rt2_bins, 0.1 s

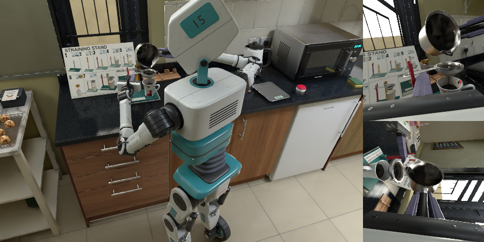R 620 -215 1186, 86 49 -14, 19 -6 98, 26. L 672 -47 1070, 71 -70 -3, -70 -71 0, 0. Base. Camera -581 708 1850, 58 -53 -62, -66 -75 3

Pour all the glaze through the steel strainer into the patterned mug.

0 129 129 128 128 127 129 253 128 128 129 121 121 128 255 128 128 128
